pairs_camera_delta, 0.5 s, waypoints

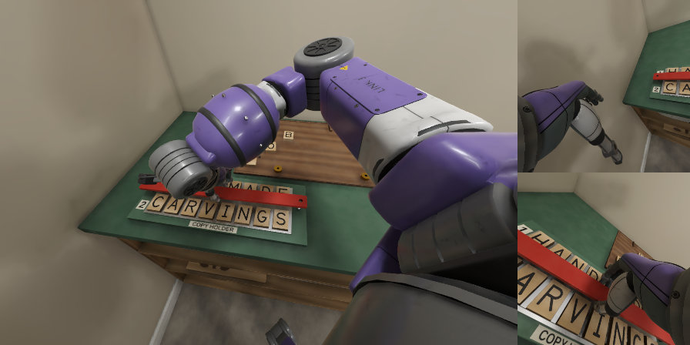R -109 52 478, 3 68 73, 16 -72 67, 31, tips 14 23 124, 23 69 125, 6 69 125, -10 43 56. L -397 101 179, 0 68 73, 64 56 -52, 96, tips 15 12 123, 21 -106 124, 4 -106 125, -13 -107 122. Base. Head -40 47. Camera 447, 0 -68 -73

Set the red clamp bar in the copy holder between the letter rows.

R: position x=-2 y=+0 z=+0 grip=-14 thumb thumb_x=+3 thumb_y=+22 thumb_z=-6 index index_x=-1 index_y=-11 index_z=-3 middle middle_x=+0 middle_y=-10 middle_z=-3 ring ring_x=+0 ring_y=+0 ring_z=+0 | L: position x=-1 y=+0 z=+0 rotation rx=+0.1 ry=-0.1 rz=+0.0 | base forward=+0 left=+0 turn_left=+0.0
